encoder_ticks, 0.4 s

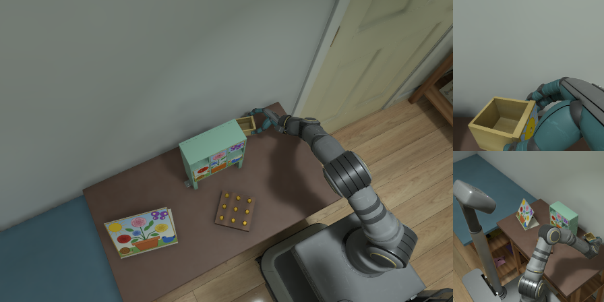R joints -29 44 -37 107 -52 -48 114, 599 102 57, 22 74 -64, 96 -28 0, 48, tips 12 9 104, 20 69 105, 5 69 105. Torso joints 492. Base. Camera 144 461 1098, 35 -20 -91, -46 -89 2
1718,2551,1631,3267,1457,1507,3344,48,12,9,104,20,69,105,5,69,105,492,0,0,2048

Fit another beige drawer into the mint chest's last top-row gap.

1657,2408,1591,3321,1506,1481,3299,33,13,31,101,19,57,104,5,59,103,493,0,0,2048
